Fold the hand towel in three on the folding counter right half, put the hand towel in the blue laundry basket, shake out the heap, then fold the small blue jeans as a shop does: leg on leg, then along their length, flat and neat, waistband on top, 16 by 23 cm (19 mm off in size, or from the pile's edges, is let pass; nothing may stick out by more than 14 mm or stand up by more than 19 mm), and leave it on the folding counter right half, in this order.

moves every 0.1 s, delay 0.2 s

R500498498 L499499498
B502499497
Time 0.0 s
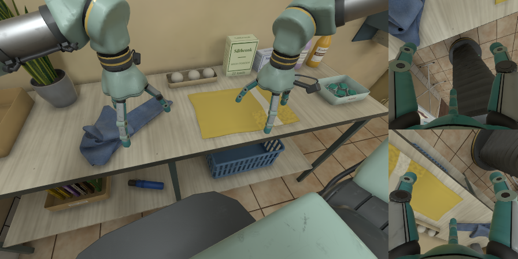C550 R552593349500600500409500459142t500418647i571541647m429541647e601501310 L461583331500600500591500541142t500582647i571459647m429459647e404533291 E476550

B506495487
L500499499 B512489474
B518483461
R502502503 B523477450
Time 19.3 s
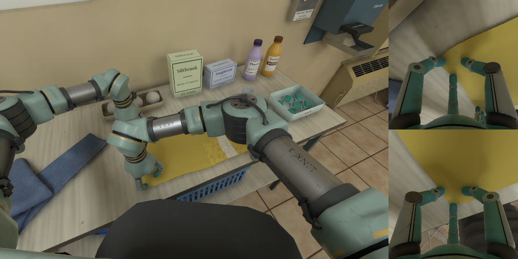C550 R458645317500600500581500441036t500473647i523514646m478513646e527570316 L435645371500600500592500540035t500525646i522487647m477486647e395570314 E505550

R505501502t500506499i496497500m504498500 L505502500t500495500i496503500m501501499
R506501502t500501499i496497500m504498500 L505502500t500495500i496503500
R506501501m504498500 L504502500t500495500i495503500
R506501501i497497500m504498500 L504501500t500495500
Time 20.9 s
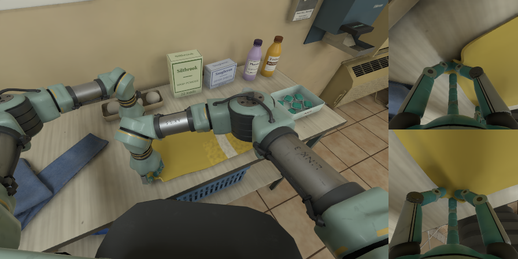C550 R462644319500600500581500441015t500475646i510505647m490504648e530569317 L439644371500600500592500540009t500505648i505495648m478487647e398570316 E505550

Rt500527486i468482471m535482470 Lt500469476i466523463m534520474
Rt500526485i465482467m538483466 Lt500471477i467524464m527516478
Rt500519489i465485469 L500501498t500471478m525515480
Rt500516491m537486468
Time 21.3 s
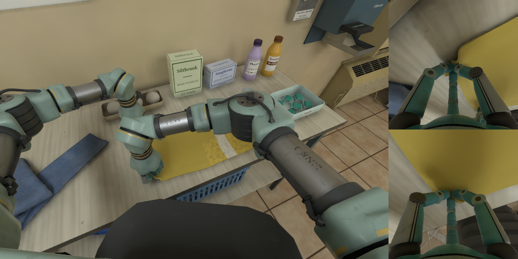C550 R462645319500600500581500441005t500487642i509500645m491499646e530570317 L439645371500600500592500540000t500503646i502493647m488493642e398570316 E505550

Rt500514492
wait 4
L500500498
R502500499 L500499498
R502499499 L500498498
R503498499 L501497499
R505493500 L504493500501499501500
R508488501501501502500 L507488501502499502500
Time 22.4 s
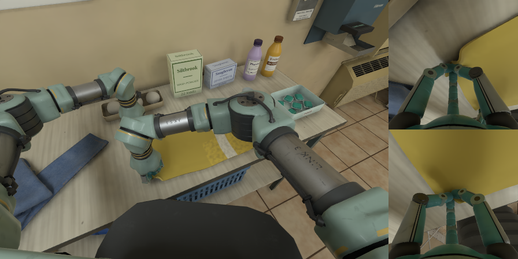C550 R462644319500600500581500441002t500491640i508499645m491498645e531569317 L440644371500600500592500540000t500502645i502493647m489493642e398570316 E505550

R510484501m538486468e515495505 L509483502503500502500
R511482502501500503500e517495505 L510481503504500502500
R511482502501500503500t500513492i465488470m537486467 L510480503504500503500t500473479
R510481502501500503500m537486467 L510480503
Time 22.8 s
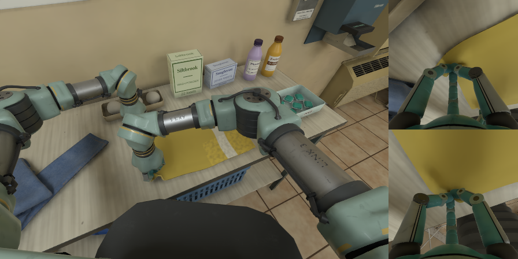C550 R464641319498600501580502441001t500492640i508496644m492498646e533567318 L441641372499600502592500540000t500501645i501492647m489494642e399568316 E505550

R511481502501500503500t500514492 L510481503503500503500
R510482502501500503500 L510482503503500502500
R508487501m537486466 L508487502
L505491501502500501500
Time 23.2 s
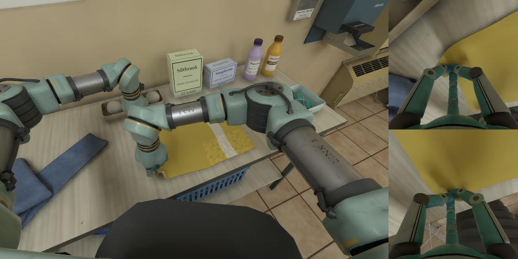C550 R467635321495600502580505441001t500492640i509496645m492498646e539565319 L444635373496600505592502540000t500501645i501492647m489494642e400565318 E505550

Ri463488469
R501498499t500514491
hold
hold
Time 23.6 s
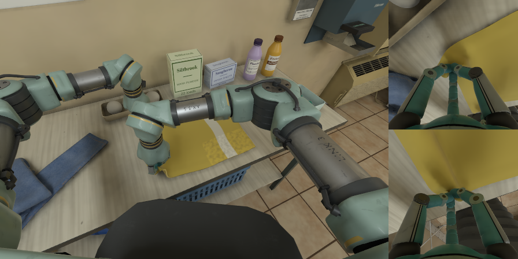C550 R468633321493600502580507441001t500493640i508496645m492498646e541563320 L445633374495600507592502540000t500501645i501492647m489494642e401563318 E505550

hold
hold
R502499498
hold
R502499498
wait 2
R507492500501500502500 L506493501501500501500
R512486502502500504500 L511486503503500503500
R517481505502500505500 L516481505504500504500
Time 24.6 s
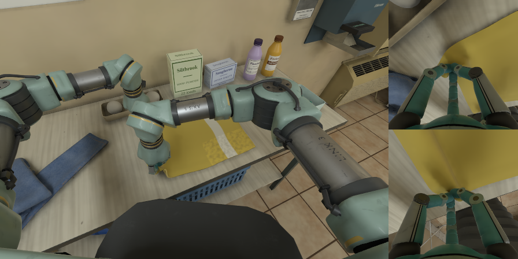C550 R468633321493600502580507441001t500493640i508496645m492498646e542563320 L445633374495600507592502540000t500501645i501492647m489494642e401563318 E505550

R519479505502500506500 L518479506505500505500
R519479505502500505500 L519479506505500505500
R519480505502500505500 L518479506506500505500
R520483506502500506500 L520482507506500504500
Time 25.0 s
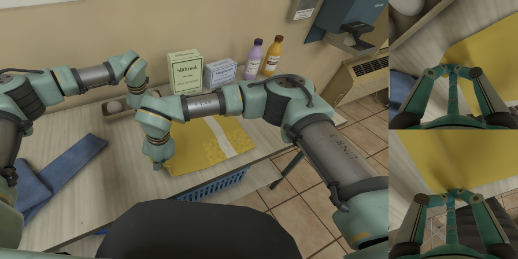C550 R472628323489599504580512441001t500493640i509496645m492498646e549561321 L449628375492599511592503540000t500501645i501492647m489494642e404560320 E505550

R522486508502500506500 L521486508506500504500
R524489508503500507500 L524489509506500505500
R525490509503500507500 L525490509506500505500
R526491509503500507500m538485466 L526490509506500505500
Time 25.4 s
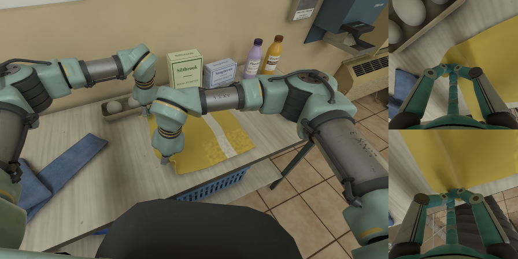C550 R478623325483598507579518441000t500493640i509496645m492498646e558559321 L455623378487598517591505540000t500501645i501492647m489494642e409557323 E505550

R526492509502500507500 L525491509506499505500
R525496509502500507500i463487468 L525496508506499505500i471527467m522510483
R525500509501499507500m538485465 L525500508505500505500i475527468
R525504509501499507500 L525504508505500505500t500479483i483526475m524503486
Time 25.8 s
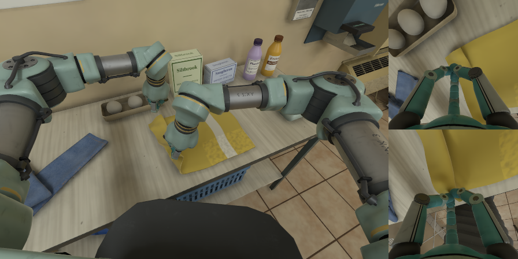C550 R485620328475596510577526442000t500493639i509496645m493497646e570560319 L462620382481596523591508541000t500500644i495490644m490499640e417555326 E505550

R526505510501500508500 L525505509505500505500t500486488i490525481m519497491
R525506510501500508500 L525506509505500505500
R520504507501500507500 L519504506504500504500m520497489
L512502503t500499498i503517496m509490498
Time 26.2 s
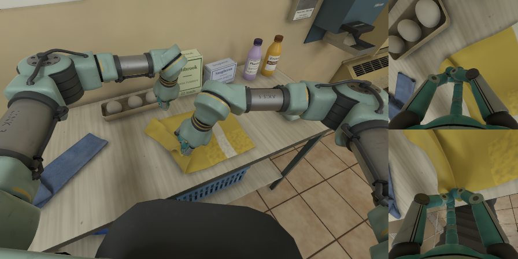C550 R493621332468594511575532443000t500493640i509496645m493497646e582563316 L470621385476593528590511542012t500491640i482491636m493511636e426555329 E505550

R505500500 Lt500506503i511513503m503485503
R500499499500500500500 Lt500509505i515510507m498483505
Lt500511506i519508509m495481506
Lt500510505i519506509m495482505
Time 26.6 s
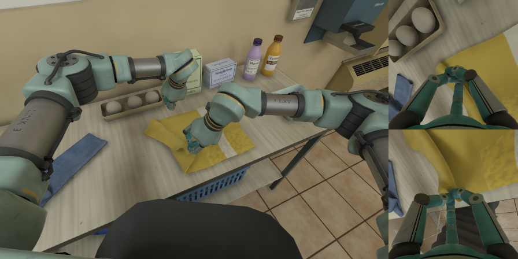C550 R497622334462592511573537443000t500493640i509496645m493497646e588566313 L474622387473591531590513542014t500490640i482492636m491511639e432555330 E505550

hold
L499499498t500500499i509504503m499492501
L494500495498500499500t500506500i512499503m497494501
L487501492497500497500t500520502i525492504m491493501
